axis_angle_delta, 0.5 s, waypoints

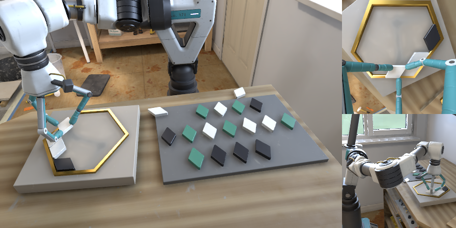R 526 -359 33, 0 0 -100, 51 -86 0, 36, tips 0 -23 166, 22 12 167, -21 12 167. Base. Camera 994 -83 458, -77 1 -63, 5 100 -5

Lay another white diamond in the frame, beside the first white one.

position: 0.0 -0.2 -1.1; gripper: 3.5; thumb: 0.0 -0.1 0.0; index: 0.1 0.0 0.0; middle: -0.1 0.0 0.0
base: 0.0 0.0 0.0
